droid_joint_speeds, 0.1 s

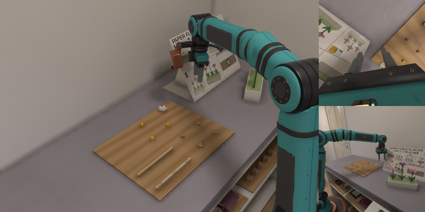R joints 7 10 90 0 80 -80, 754 -89 145, 0 0 -100, -95 30 0, 51. Camera -219 568 819, 73 -36 -58, -45 -89 -1

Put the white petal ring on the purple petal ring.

[-0.34, 0.03, 0.08, 0.00, -0.12, 0.41, 0.56]
